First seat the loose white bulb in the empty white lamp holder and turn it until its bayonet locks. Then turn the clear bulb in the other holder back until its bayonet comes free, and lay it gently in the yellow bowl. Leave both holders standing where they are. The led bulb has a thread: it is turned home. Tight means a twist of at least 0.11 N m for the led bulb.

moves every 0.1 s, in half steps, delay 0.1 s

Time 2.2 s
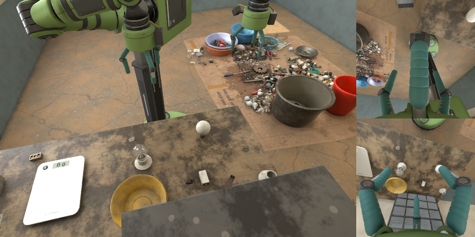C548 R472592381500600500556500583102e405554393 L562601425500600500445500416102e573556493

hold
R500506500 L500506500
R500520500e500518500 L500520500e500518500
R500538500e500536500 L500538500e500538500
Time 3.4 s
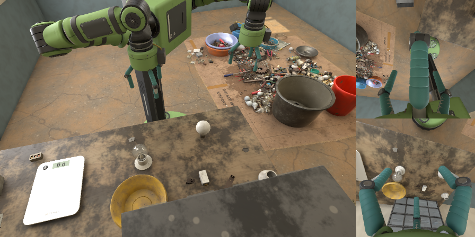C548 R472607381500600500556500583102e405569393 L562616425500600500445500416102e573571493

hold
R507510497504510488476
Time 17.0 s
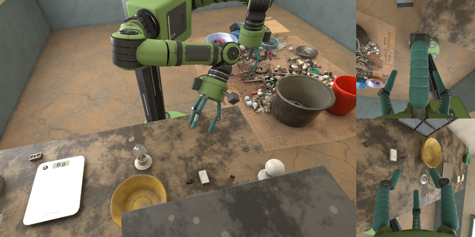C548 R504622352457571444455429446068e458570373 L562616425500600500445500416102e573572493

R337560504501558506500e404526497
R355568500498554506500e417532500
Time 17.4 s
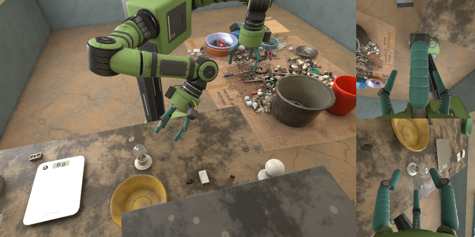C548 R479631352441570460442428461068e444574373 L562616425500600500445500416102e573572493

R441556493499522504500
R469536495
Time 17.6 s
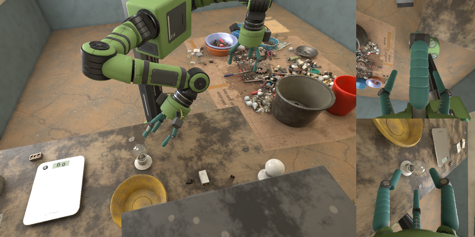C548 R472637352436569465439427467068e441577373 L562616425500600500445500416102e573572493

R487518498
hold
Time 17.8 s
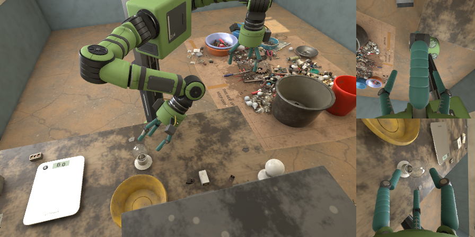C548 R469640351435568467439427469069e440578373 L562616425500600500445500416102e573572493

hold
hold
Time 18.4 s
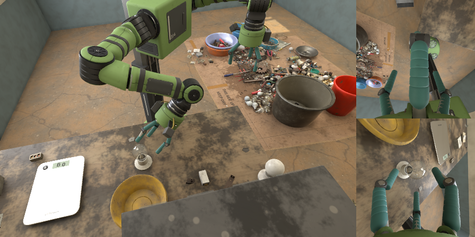C548 R467642350434568467439427469079e438580373 L562616425500600500445500416102e573572493

R456544479e458542507
R464536482
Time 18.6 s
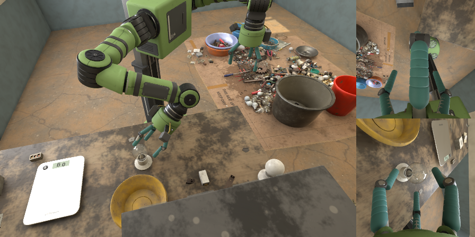C548 R463646348434568467439427469078e434584373 L562616425500600500445500416102e573572493

hold
R491510496
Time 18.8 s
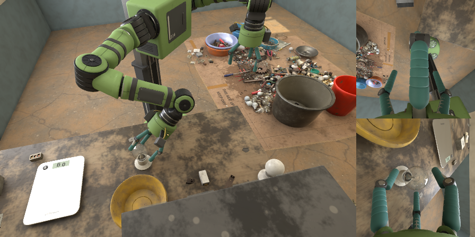C548 R461649347434568467439427469079e432586374 L562616425500600500445500416102e573572493

hold
hold
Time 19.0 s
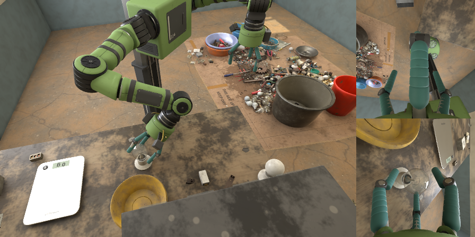C548 R460649346435568467439427469079e432586374 L562616425500600500445500416102e573572493

hold
R498502499500500500465
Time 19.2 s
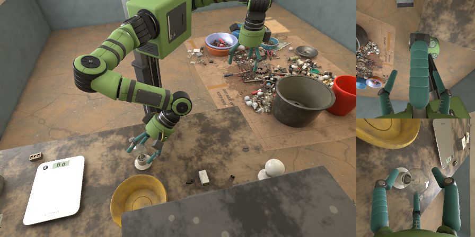C548 R460649346435568467439427469079e432586374 L562616425500600500445500416102e573572493

hold
hold
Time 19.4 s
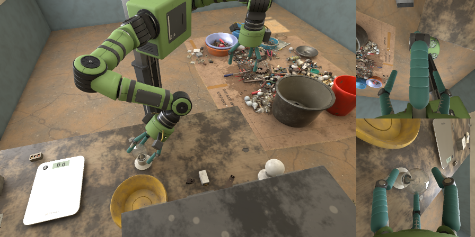C548 R460649346434568467439427469054e432586374 L562616425500600500445500416102e573572493

hold
hold
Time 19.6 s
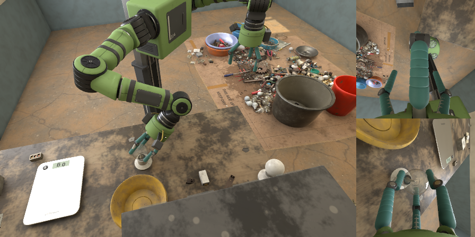C548 R460649346434568467439427470053e432586374 L562616425500600500445500416102e573572493

R500504500501500498500
R498508499503500495500
R497514498504500491500
R497520498507500487500
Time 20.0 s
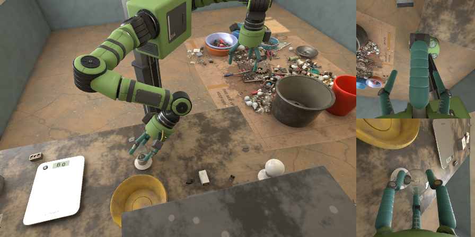C548 R460649346435568467439427469053e432586374 L562616425500600500445500416102e573572493

R495526497508500486500
R495526497508496489500
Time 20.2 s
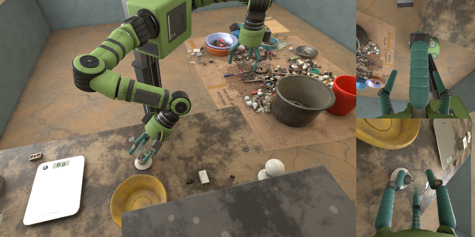C548 R460649346436570467438428469053e431586375 L562616426500600500445500416102e573572493

R495526497507490490500
R495526497506482492500
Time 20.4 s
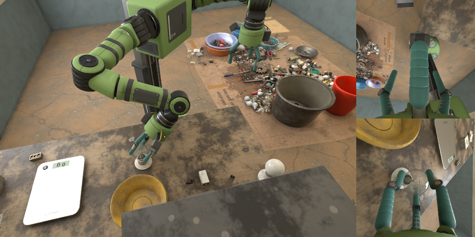C548 R460649346437571467437429469053e430587375 L562616426500600500445500416102e573572493

R495526497506476492500
R495526497507472493500
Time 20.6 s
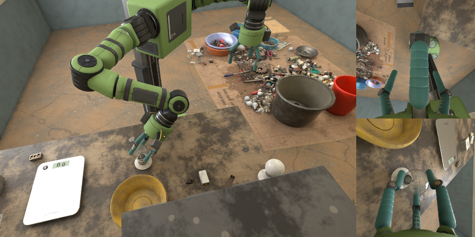C548 R460649346439571464438429466053e428587375 L562616426500600500445500416102e573572493

R495526497507474493500
R495526497507480493500
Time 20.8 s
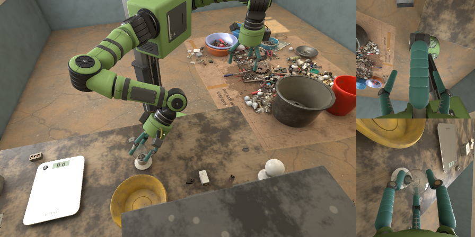C548 R460649346442571460441429461053e426588376 L562616426500600500445500416102e573572493

hold
hold
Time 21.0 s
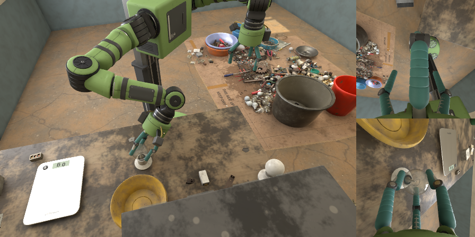C548 R460649346444571457443430458053e425589377 L562616426500600500445500416102e573572493

hold
hold
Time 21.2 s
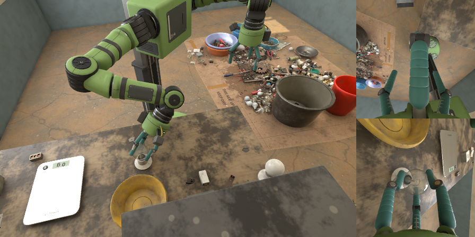C548 R460649346445571457443430458053e424589377 L562616426500600500445500416102e573572493

R495526497506486495500
R495524497505474496500
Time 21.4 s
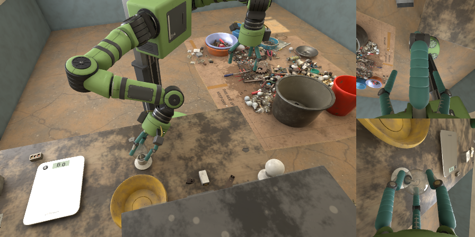C548 R460649346446571455444430456053e424589377 L562616426500600500445500416102e573572493

R495524497505456496500
R494524498507442497500e428530539
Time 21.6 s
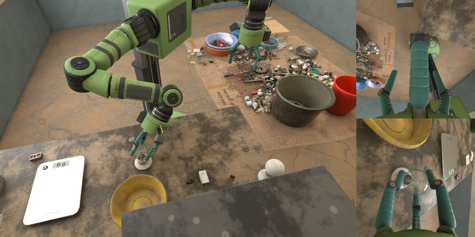C548 R460649346451571449450430450052e421591378 L562616426500600500445500416102e573572493

R494524498507434497500e418526550
R494524498506430499500
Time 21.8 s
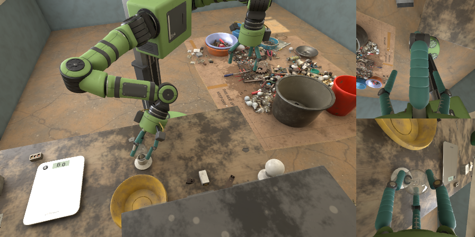C548 R460650346461571441459430442052e415593382 L562616426500600500445500416102e573571493

R494524498506430499500
R494524498507428500500
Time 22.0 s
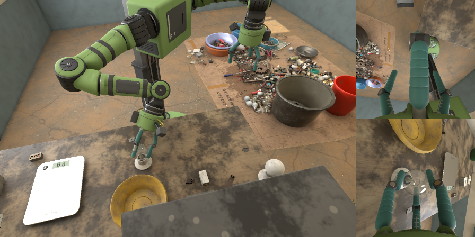C548 R460650346470571436468429437052e408594387 L562616426500600500445500416102e573571493

R494524498507428500500
R494524498506428502500
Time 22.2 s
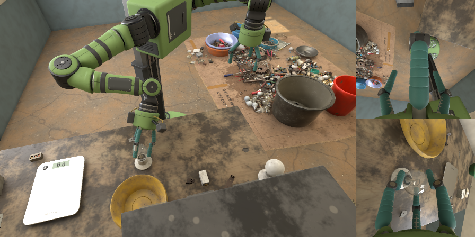C548 R460650346483571432481429432053e401596393 L562616426500600500445500416102e573572493

R494524498506430502500
R494524498505430503500e430494595
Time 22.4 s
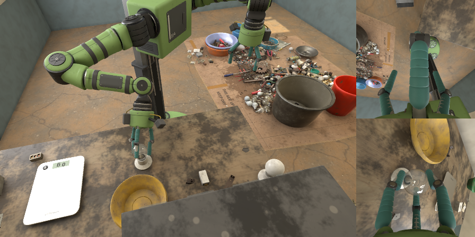C548 R460650346497571429494429429052e395596400 L562616426500600500445500416102e573572493

R494524498505430503500e440486590
R494524498505430503500e453476580
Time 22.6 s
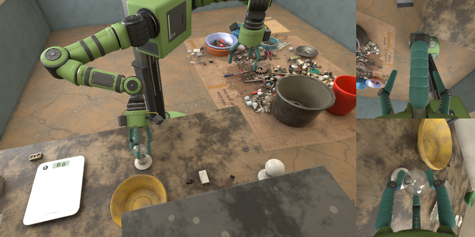C548 R460650346513571430511429430052e389595408 L562616426500600500445500416102e573572493

R494522498504430505500e466458562
R494522498504430505500e479442544 Le500498500
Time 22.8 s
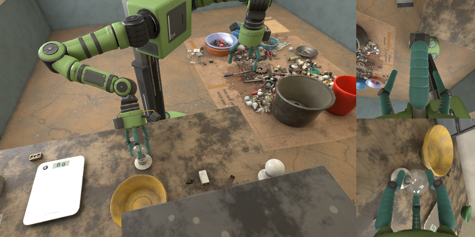C548 R460650346526570434525429434052e386593414 L562616426500600500445500416102e573572493

R494522498504430505500e491420523
R496520499504432505500e511402495
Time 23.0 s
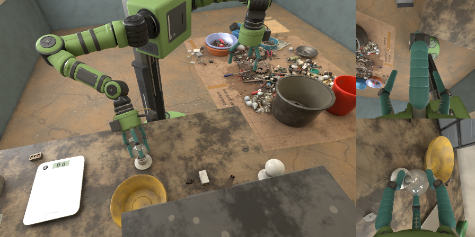C548 R460650346538570440537429440052e385587418 L562616426500600500445500416102e573572493

R494518498504440505500
R495516497502450504500
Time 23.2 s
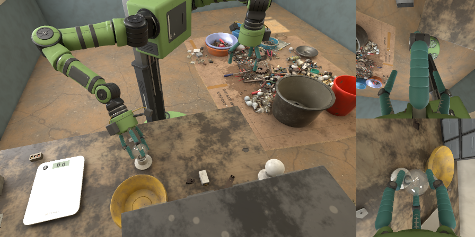C548 R460650347548570448546429447052e386578417 L562616425500600500445500416102e573572493

R498504496497468500500
R500492497494484498500
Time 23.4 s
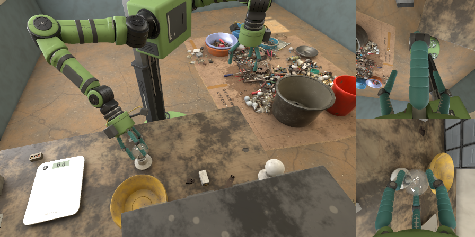C548 R460650347553570452551429452052e389569414 L562616425500600500445500416102e573572493

R500480497
R501466496495498497500
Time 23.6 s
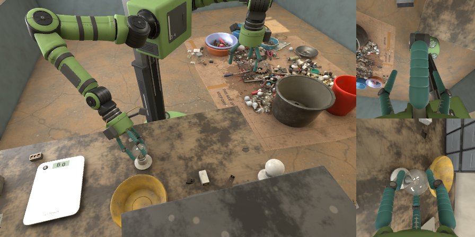C548 R460649346553569451551428453052e390568414 L562616425500600500445500416102e573572493

R501454498
R502452501
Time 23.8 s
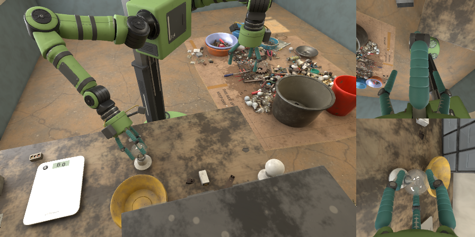C548 R460645346554568451550427454052e391564415 L561616425500600500445500416102e573572493

R503462502
hold
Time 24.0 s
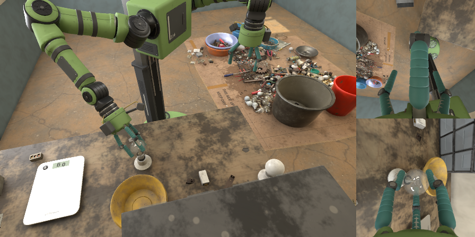C548 R460642346554568451551427454052e394558415 L562616425500600500445500416102e573571493

hold
hold
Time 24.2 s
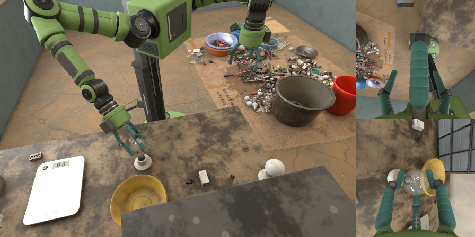C548 R460641346554568451550427454052e395556415 L562616425500600500445500416102e573572493

hold
hold
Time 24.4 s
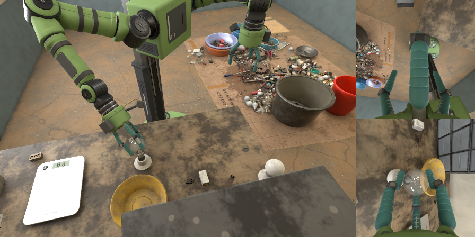C548 R460641346554568451550427454052e395556415 L562616425500600500445500416102e573572493

R500492493512512494500
R499484484525524486500e574422465
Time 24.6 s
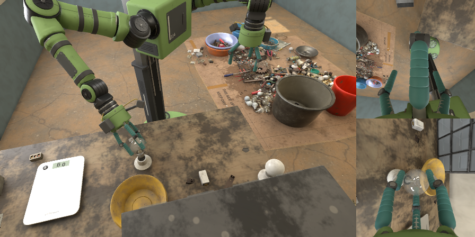C548 R460641346554568451550427453052e395555414 L562616425500600500445500416102e573572493

R501480471542542476500e614398447
R505482462554554470500e637404438
